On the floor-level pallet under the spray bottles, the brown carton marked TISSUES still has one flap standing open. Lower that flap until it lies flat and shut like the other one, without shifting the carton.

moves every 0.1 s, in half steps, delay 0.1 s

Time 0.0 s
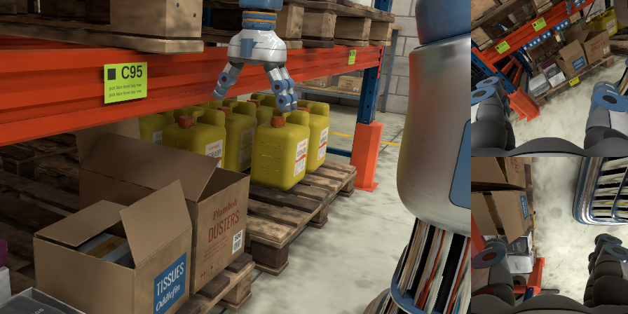C516 R511529454500600500587500451115t500428616i515570617m485570617e525399460 L578553316424507565562541567115t500572616i515429617m485429617e646489321

hold
R503496486502500499500t500505500i500494500m500494500
R507492465505502497500t500511500i500488500m500488500
R512488440508502495500t500511500i500489500m500489500
R519486417510502494500t500510499i500490499m500490499
R520498407512502493500t500510499i500490499m500490499
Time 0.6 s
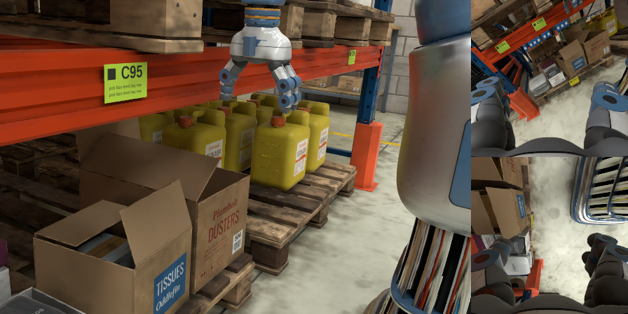C516 R513527442504600506587500450096t500440616i515558618m485558618e524398452 L578553316424507565562541567115t500572616i515429617m485429617e646489321

R520518407515500493500t500511499i500489499m500489499
R515542415516500495500t500511500i500488500m500488500
R511562427518498498500t500512500i500488500m500488500
R507576444520494502500t500503500i500497500m500497500e445586409
R504586457522490505500t500512499i500491499m500491499e453596407
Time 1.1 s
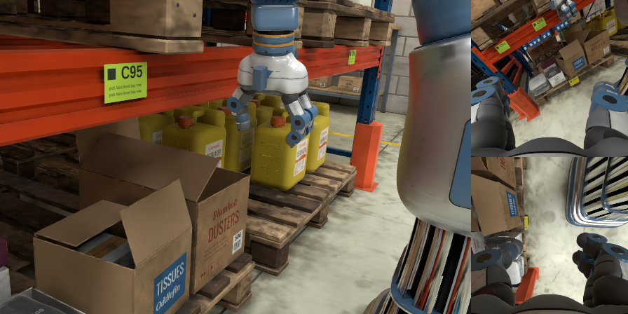C516 R517540420506597523588505452067t500454616i515544617m485544617e511413430 L578553316424507565562541567115t500572616i515429617m485429617e646489321

R502592473522486510500t500504500i500496500m500496500e467602405
R501594487523482514500t500502500i500498500m500498500
R499588503520478516500t500510498i500491499m500491499
R497582514517476515500t500501500i500500501m500500501
R493576523516474514500t500507499i500495500m500495500
